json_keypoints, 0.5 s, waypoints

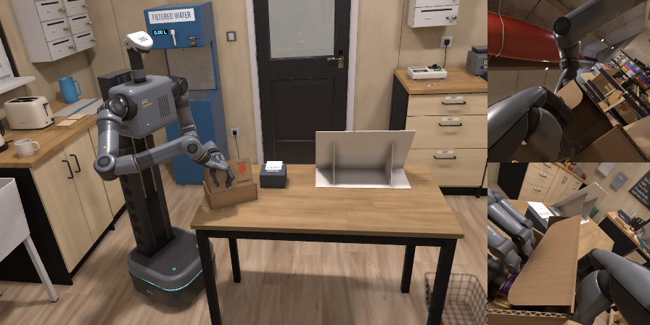R 583 -124 924, 1 0 -100, 78 62 1, 25, tips 16 26 123, 25 68 125, 6 67 125, -14 67 121. L 500 -48 912, 62 -51 -60, -46 38 -80, 29, tips 17 -24 124, 26 -69 124, 6 -70 125, -15 -70 121. Base. Camera 1503 -1241 1725, -52 73 -44, 83 54 -8
{"right": {"points": [581.1, -124.2, 1044.3, 565.1, -138.2, 924.1, 600.0, -110.3, 924.5], "thumb": [16.3, 26.3, 123.3], "index": [25.4, 68.0, 124.7], "middle": [5.6, 67.0, 124.5], "ring": [-14.4, 67.0, 121.3]}, "left": {"points": [426.6, 13.6, 984.3, 489.1, -38.3, 892.7, 511.9, -56.9, 931.9], "thumb": [16.8, -23.8, 123.5], "index": [25.5, -68.8, 124.3], "middle": [5.6, -69.8, 124.6], "ring": [-14.6, -70.0, 121.3]}, "base": [0.0, 0.0, 0.000]}

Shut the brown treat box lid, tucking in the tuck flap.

{"right": {"points": [581.0, -123.7, 1039.5, 563.2, -137.5, 919.4, 599.2, -108.6, 919.7], "thumb": [17.2, 25.3, 123.4], "index": [25.5, 67.8, 125.6], "middle": [5.6, 67.2, 124.6], "ring": [-13.9, 67.0, 121.3]}, "left": {"points": [428.2, 12.6, 984.2, 486.5, -35.3, 887.4, 512.0, -56.4, 926.9], "thumb": [17.0, -21.7, 124.0], "index": [25.5, -69.9, 124.5], "middle": [5.6, -70.5, 124.5], "ring": [-14.4, -70.1, 121.3]}, "base": [0.2, 0.0, 0.000]}
